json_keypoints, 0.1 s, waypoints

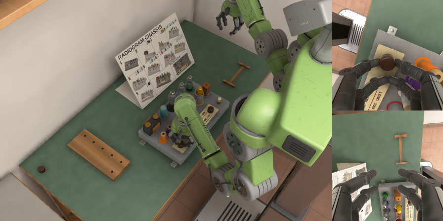R 496 -438 301, 0 0 -100, -100 4 0, 40, tips 18 -28 146, 18 28 147, -18 28 147, -18 -28 147. L 373 77 89, 0 0 -100, 93 36 0, 23, tips 18 18 145, 18 -20 146, -18 -5 141, -18 6 142. Base. Camera -29 716 1341, 36 -47 -81, -79 -62 1
{"right": {"points": [496.0, -438.8, 421.1, 525.8, -439.7, 301.0, 465.5, -437.1, 301.1], "thumb": [18.2, -28.1, 146.4], "index": [18.4, 28.2, 146.8], "middle": [-18.4, 27.7, 146.6], "ring": [-18.4, -27.7, 146.8]}, "left": {"points": [372.6, 77.3, 209.1, 392.7, 84.6, 89.2, 353.0, 69.4, 89.1], "thumb": [18.4, 18.4, 145.5], "index": [18.4, -20.1, 145.5], "middle": [-18.4, -5.0, 141.1], "ring": [-18.4, 6.3, 141.7]}, "base": [0.0, 0.0, 0.000]}

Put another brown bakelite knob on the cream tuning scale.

{"right": {"points": [496.3, -439.5, 420.8, 526.7, -439.5, 300.9, 466.0, -437.5, 300.8], "thumb": [18.3, -28.0, 146.3], "index": [18.4, 27.7, 146.7], "middle": [-18.4, 28.5, 146.4], "ring": [-18.4, -28.4, 146.7]}, "left": {"points": [372.0, 77.8, 206.0, 394.8, 85.9, 86.0, 349.2, 68.5, 86.1], "thumb": [18.4, 22.3, 145.4], "index": [18.4, -24.0, 145.5], "middle": [-18.4, -8.4, 141.1], "ring": [-18.4, 9.6, 141.7]}, "base": [0.0, 0.1, 0.000]}
